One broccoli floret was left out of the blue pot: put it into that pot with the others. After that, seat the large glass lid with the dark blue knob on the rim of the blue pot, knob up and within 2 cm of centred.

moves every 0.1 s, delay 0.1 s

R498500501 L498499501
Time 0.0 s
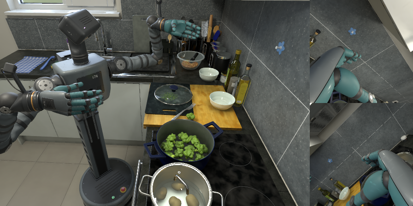C536 R448579378569512571572490431096t515488623i521606624m504606625r487607622l472604602e357631369 L536556465525503403403494475096t515512623i521394624m504394625r487393622l472396602e504616530

R498497501 L498497501
R499491500e501492500 L499491501e500492500
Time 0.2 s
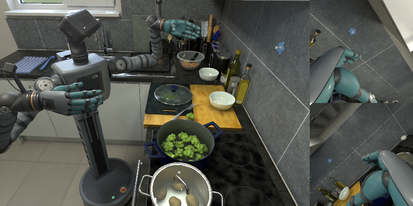C536 R448579378569512571572490431096t515488623i521606624m504606625r487607622l472604602e357631369 L536556465525503403403494475096t515512623i521394624m504394625r487393622l472396602e504616530

R499484500e501483500 L499483500e500484499
R498477501e501478499 L498477500e500477500
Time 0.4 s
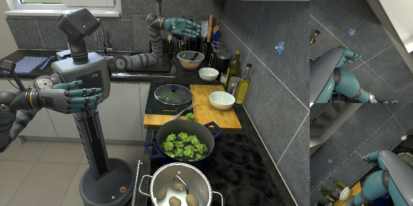C536 R448576378569512571572490431096t515488623i521606624m504606625r487607622l472604602e357629369 L536553465525503403403494475096t515512623i521394624m504394625r487393622l472396602e504614530

R498474501e503477498 L498474501e498474503
R498476500e502477499 L498476501e499475502
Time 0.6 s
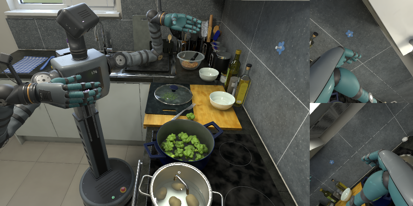C536 R448571378569512571572490431096t515488623i521606624m504606625r487607622l472604602e357624369 L536548465525503403403494475096t515512623i521394624m504394625r487393622l472396602e504609530

R499477500e501478499 L498478500e500478500
R499480500e501481500 L499480500e500481500
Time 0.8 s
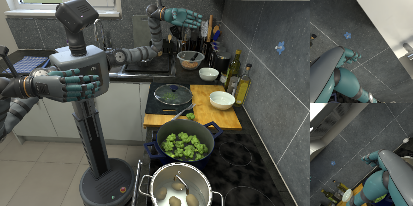C536 R448566378569512571572490431096t515488623i521606624m504606625r487607622l472604602e357619369 L536543465525503403403494475096t515512623i521394624m504394625r487393622l472396602e504603531

R499480501e501481500 L499479501e500480500
R498482501e500481501 L498481501e501482499
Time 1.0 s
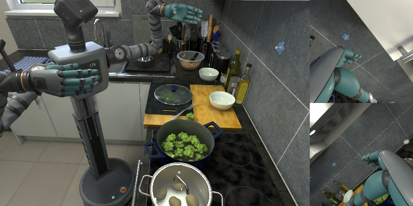C536 R448561378569512571572490431096t515488623i521606624m504606625r487607622l472604602e357615369 L536538465525503403403494475096t515512623i521394624m504394625r487393622l472396602e504599531

R498486501e498485502 L498486501e502488497
hold
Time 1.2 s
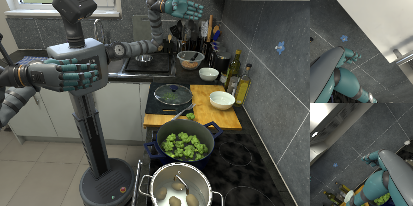C536 R448557378569512571572490431096t515488623i521606624m504606625r487607622l472604602e357610369 L536534465525503403403494475096t515512623i521394624m504394625r487393622l472396602e504594530

hold
hold
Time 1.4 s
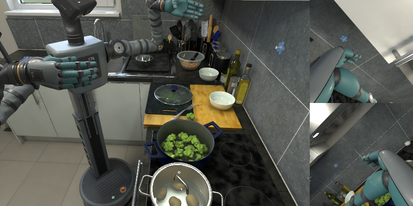C536 R448557378569512571572490431096t515488623i521606624m504606625r487607622l472604602e357608369 L536534465525503403403494475096t515512623i521394624m504394625r487393622l472396602e504593529

hold
hold
L500506501502500500500t500497501i500503501m500503500r500503500l500502501
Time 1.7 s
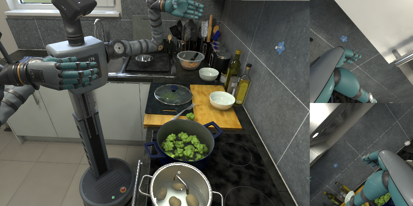C536 R448557378569512571572490431096t515488623i521606624m504606625r487607622l472604602e357609369 L536534465525503403403494475096t515512623i521394624m504394625r487393622l472396602e504594530

L503515501504500501500t500496501i500505501m500505500r500505500l500503502
L507526501506500501500t500495501m500505500r500505500
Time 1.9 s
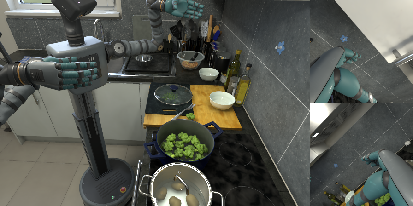C536 R448557378569512571572490431096t515488623i521606624m504606625r487607622l472604602e357608369 L536535465525504403403494475096t515512623i521395624m504394625r487394622l472396603e504594529

L510534501507500501500t500495501i500504500m500505500r500505500
L511541501509500502500t500489502i500505501m500503500l500503502
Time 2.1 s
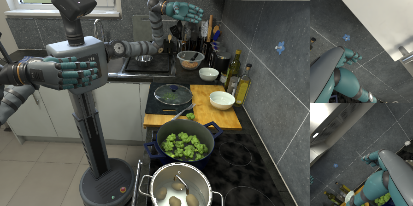C536 R448557378569512571572490431096t515488623i521606624m504606625r487607622l472604602e357608369 L538541465525509404403495475094t515508624i521399625m504398625r488398622l472398604e505599527

L511545501510500502500t500498500i500502500l500501501
L511547501510500502500t500492501i500504501m500502500l500502501
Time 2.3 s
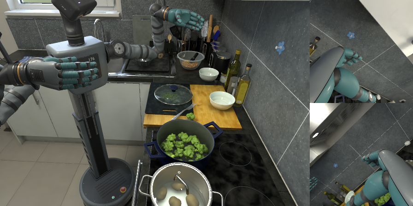C536 R448557378569512571572490431096t515488623i521606624m504606625r487607622l472604602e357608369 L542553465525517405403495474085t515502625i521403626m504401625r488401622l472400605e505610523

L511548501510500502500t500504499i500499500m500501500e487533493
L509548500510500502500
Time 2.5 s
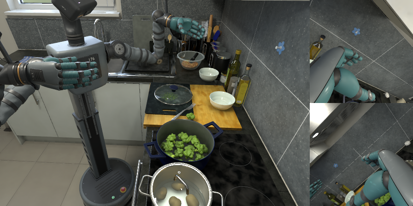C536 R448557378569512571572490431096t515488623i521606624m504606625r487607622l472604602e357608369 L544561465524523406403496474084t515501625i521403626m504401625r488401622l472401605e504614521

L507548500510500502500i500498499
L507549500511500503500
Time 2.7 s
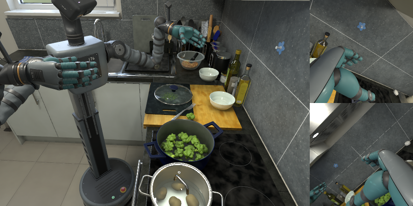C536 R448557378569512571572490431096t515488623i521606624m504606625r487607622l472604602e357608369 L546572465524530408404496474085t515503625i521403626m504402625r488401622l472402606e500621520

L505549500511500503500
L503549500511500502500
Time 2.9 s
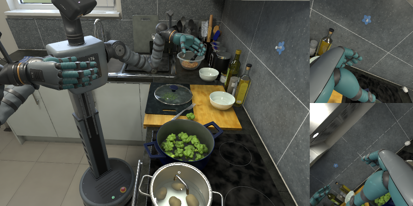C536 R448557378569512571572490431096t515488623i521606624m504606625r487607622l472604602e357608369 L548583465523538410404496474087t515504625i521402625m504402625r488401622l472402606e496627519

L502548499512500502500
L500549499512500503500
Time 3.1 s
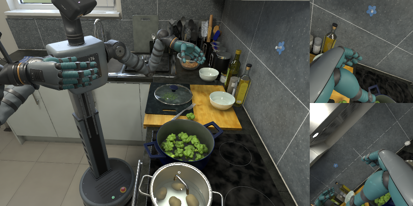C536 R448557378569512571572490431096t515488623i521606624m504606625r487607622l472604602e357608369 L549594465522545414404497474088t515505625i521402625m504402625r488401622l472402606e491633519

L497549499512499503500
L495549498512499502500e476512507
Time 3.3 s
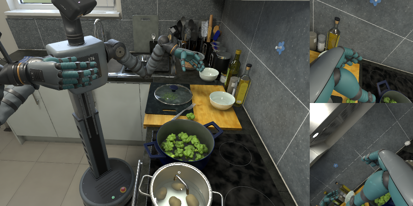C536 R448557378569512571572490431096t515488623i521606624m504606625r487607622l472604602e357608369 L549606465521554418404497473088t515505625i521402625m504402625r488401622l472402606e486637519

L492548498513500503500
L490548498513500503500
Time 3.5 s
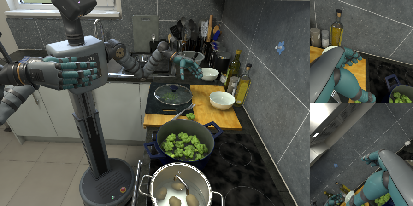C536 R448557378569512571572490431096t515488623i521606624m504606625r487607622l472604602e357608369 L548617465521561424404498473088t515505625i521402625m504402625r488401622l472402606e480640521

L488547497512500503500
L487542497511500502500
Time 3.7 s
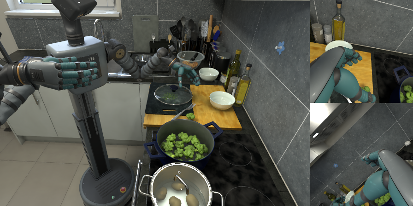C536 R448557378569512571572490431096t515488623i521606624m504606625r487607622l472604602e357608369 L546628464519569430404499472088t515505625i521402625m504402625r488401622l472402606e475642522

L487535498509500502500
L490525498507500502500
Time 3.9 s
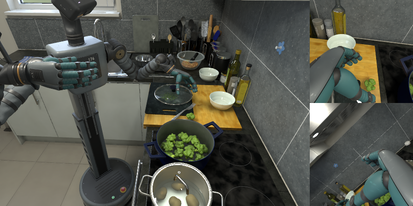C536 R448557378569512571572490431096t515488623i521606624m504606625r487607622l472604602e357608369 L544638464518575436404500472088t515505625i521402625m504402625r488401622l472402606e470643523

L493517499504500501500
L496508500
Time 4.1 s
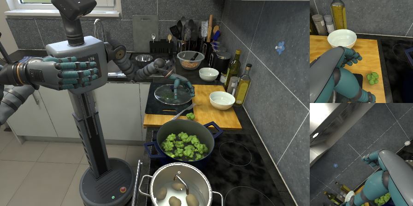C536 R447557378569512571572490431096t515488623i521606624m504606625r487607622l472604602e357608369 L541644464517579441404500472088t515505625i521402625m504402625r488401622l472402606e467644523

hold
L499500501
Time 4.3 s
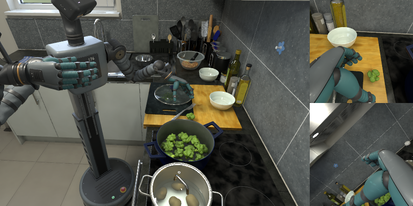C536 R448557378569512571572490431096t515488623i521606624m504606625r487607622l472604602e357608369 L541646463517579441404500472088t515505625i521402625m504402625r488401622l472402606e466645523

hold
L500501500t500498500i500504500m500503500r500503500l500503501
L504504497501500498500t500496500i500506500m500505500r500505500l500505502
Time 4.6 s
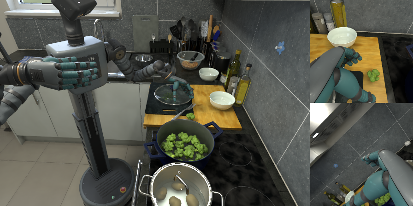C536 R448557378569512571572490431096t515488623i521606624m504606625r487607622l472604602e357608369 L540646463517579441404500472088t515505625i521402625m504402625r488401622l472403606e465645523

L509509493502500496500t500496500i500506500m500505500r500505500l500505502
L514516488502500494500t500496500i500505500m500505500r500505500
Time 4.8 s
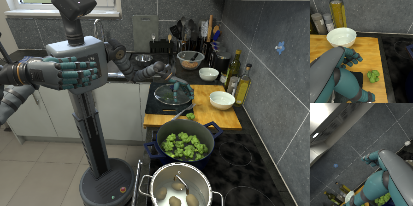C536 R447557378569512571572490431096t515488623i521606624m504606625r487607622l472604602e357608369 L542647462518580442404502472081t515502625i521407625m504406625r488405622l473409608e466645522

L517522484502500493500t500496500m500504500r500505500
L514526484501500495500t500496500
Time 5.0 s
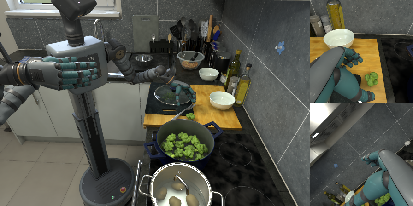C536 R448557378569512571572490431096t515488623i521606624m504606625r487607622l472604602e357608369 L547653458523580444404508473074t515499625i521410625m504409625r488409622l473410609e466647519

L510528486t500498500i500502500m500501500
L506526490500500499500t500493500i500504500m500502500
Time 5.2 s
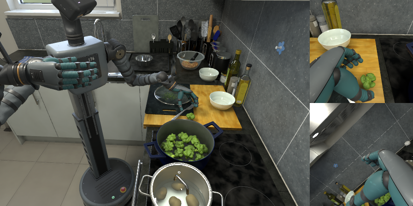C536 R448557378569512571572490431096t515488623i521606624m504606625r487607622l472604602e357608369 L549658455524579444404510473072t515497625i521411625m504410625r488410622l473410609e465648517

L503521494t500499500i500501500m500501500e497503494
L501517496i500498500e498502497
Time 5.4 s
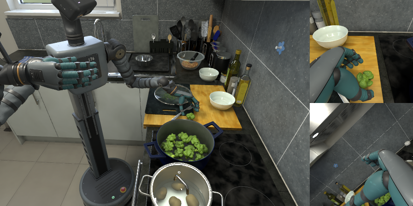C536 R448557378569512571572490431096t515488623i521606624m504606625r487607622l472604602e357608369 L550663453524579444404510473067t515494625i521413625m504411625r488410622l473410609e464649514

L500514498
L500508499
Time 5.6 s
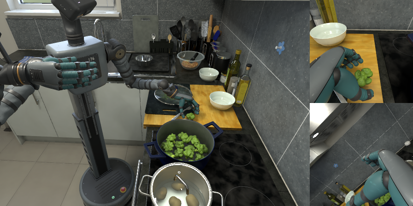C536 R447557378569512571572490431096t515488623i521606624m504606625r487607622l472604602e357608369 L550667452524579444404510473069t515495625i521411625m504411625r488410622l473410609e464649514

hold
hold
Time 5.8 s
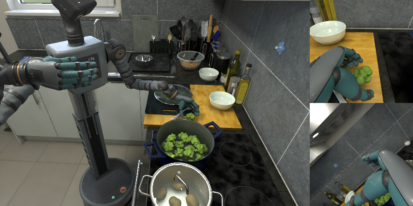C536 R447557378569512571572490431096t515488623i521606624m504606625r487607622l472604602e357608369 L551668452524579444404510473070t515495625i521411625m504411625r488410622l473410609e463650513

Lt500498500i500503500m500503500r500503500l500502500
Lt500496500i500506500m500505500r500505500l500504500
Lm500505500r500505500l500503500
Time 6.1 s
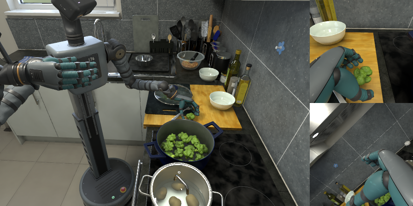C536 R447557378569512571572490431096t515488623i521606624m504606625r487607622l472604602e357608369 L551668452524579444404510473069t515495625i521411625m504412625r488411622l473411609e463650513

Lt500496500i500505500m500505500r500505500l499499499
Lt500496500i500505500m500505500r500505500l499497498
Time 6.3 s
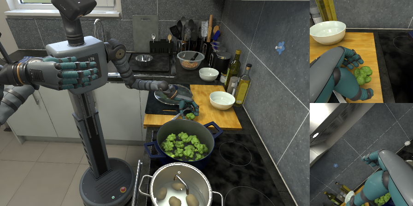C536 R447557378569512571572490431096t515488623i521606624m504606625r487607622l472604602e357608369 L551668452524579444404510473062t515492625i521416625m504415625r488415622l474417611e463650513

Li500505500m500505500r500505500l499497498
Lt500496500i500505500m500505500r500505500l499492498
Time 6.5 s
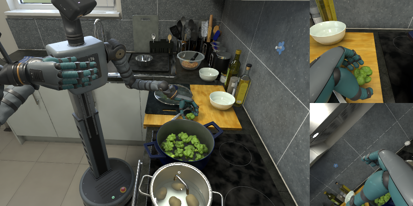C536 R447557378569512571572490431096t515488623i521606624m504606625r487607622l472604602e357608369 L551668452524579444404510473057t515490625i521418625m504418625r488418622l473418611e463650513

Lt500496500i500505500m500505500r500505500
Lt500496500i500505500m500505500r500505500
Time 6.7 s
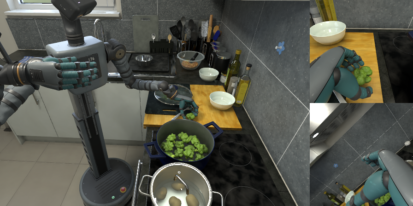C536 R448557378569512571572490431096t515488623i521606624m504606625r487607622l472604602e357608369 L551668452524579444404510473052t515488625i521421625m504421625r488421622l473416611e463650513

Lt500496500i500505500m500505500r500505500
Lt500495500i500505500m500505500r500505500
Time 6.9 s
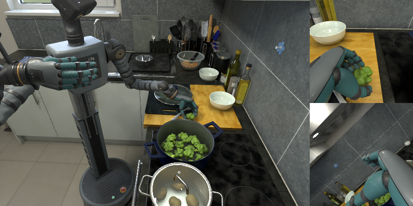C536 R448557378569512571572490431096t515488623i521606624m504606625r487607622l472604602e357608369 L551668452524579444404510473046t515486625i521425625m504425625r488424622l472410609e463650513

Lt499500500i500505500m500505500r500505500
Lt500497500i500501500m500501500r500505500
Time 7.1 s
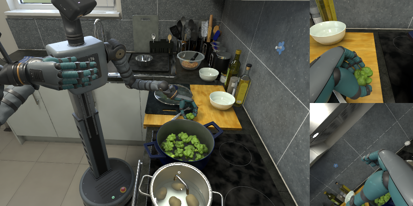C536 R448557378569512571572490431096t515488623i521606624m504606625r487607622l472604602e357608369 L551668452525579444404510473042t515485625i521427625m504427626r488428622l472410609e463650513

Lt500491498i500503499m500501499
Lt501484498i500504499m500501499
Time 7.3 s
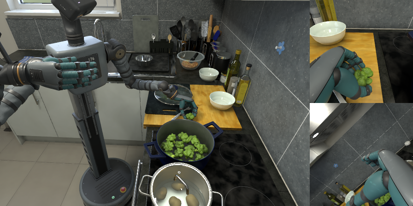C536 R447557378569512571572490431096t515488623i521606624m504606625r487607622l472604602e357608369 L551668452525579444404510473043t515485625i521428625m504428626r488431622l472410609e463650513

Li500506499m500503499
Lt501486498i500509499m500506499r500501500
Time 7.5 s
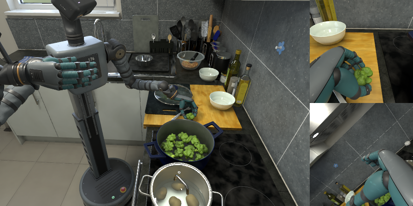C536 R448557378569512571572490431096t515488623i521606624m504606625r487607622l472604602e357608369 L551668452524579444404510473040t515482624i521427625m504427625r488432622l472410609e463650513

Li500510498m500507498r500502500
hold
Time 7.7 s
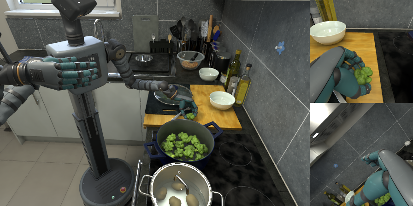C536 R448557378569512571572490431096t515488623i521606624m504606625r487607622l472604602e357608369 L551668452524579444404510473040t515481624i521427626m504427625r488432622l472410609e463650513

Lt501486497i499510498
hold
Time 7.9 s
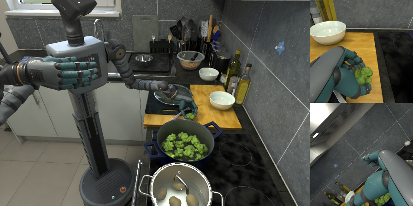C536 R448557378569512571572490431096t515488623i521606624m504606625r487607622l472604602e357608369 L551668452524579444404510473039t515482624i522428625m504428625r488434622l472410609e463650513

hold
hold
